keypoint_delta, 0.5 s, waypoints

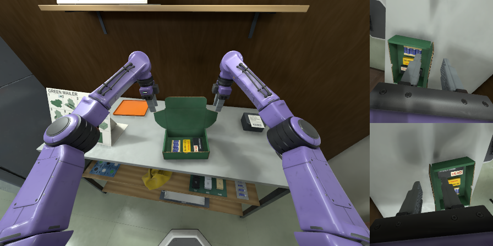R 167 380 517, -9 100 -3, 0 -3 -100, 39. L -160 380 515, 9 100 -3, 0 3 100, 40. Base. Head 0 44. Camera 620, 0 69 72, 100 0 0

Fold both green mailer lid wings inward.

R498546501499501485500500504 L506545498500500489501500505
